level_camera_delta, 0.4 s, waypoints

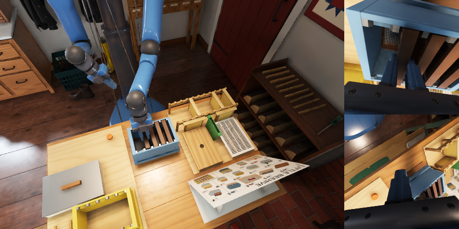R -276 676 622, 49 87 5, 86 -50 9, 0. L -106 780 385, 10 96 -27, 94 0 33, 19. Base. Camera 921, 3 83 55, 100 -4 0

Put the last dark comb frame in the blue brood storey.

R500501500500500500501 L501507499502500501481 B500500500
